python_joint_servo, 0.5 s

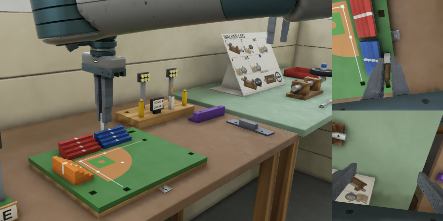R joints 82 79 -66 113 -85 106 -146, 472 -501 266, 0 0 -100, 0 100 0, 128. L joints 78 41 -85 96 -99 87 139, 632 244 83, 0 0 -100, 100 -9 0, 13. Torso joints 717. Base. Camera -19 803 367, 59 -75 -29, -78 -63 4
right.servo_j([1.435, 1.377, -1.144, 1.966, -1.480, 1.850, -2.546])
right.gripper.move(0.128)
left.servo_j([1.359, 0.723, -1.489, 1.670, -1.733, 1.525, 2.427])
left.gripper.move(0.013)
torso.move(0.717)
base.move(0.000, 0.000, 0.000)

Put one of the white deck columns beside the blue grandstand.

left.servo_j([1.337, 0.722, -1.495, 1.665, -1.752, 1.504, 2.426])
left.gripper.move(0.000)
